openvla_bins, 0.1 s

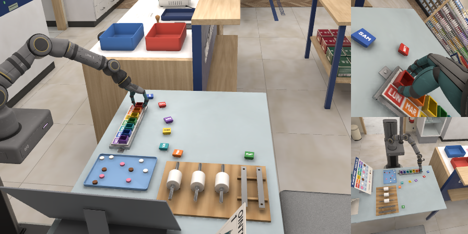R -167 -60 1687, 4 86 52, 99 4 -15, 29, tips 12 18 104, 17 59 105, 3 60 105. Base. Camera 1682, -5 -86 -51

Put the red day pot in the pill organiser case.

128 128 128 128 128 128 45 128 128 128 128 128 128 128 128 128 128 128 128
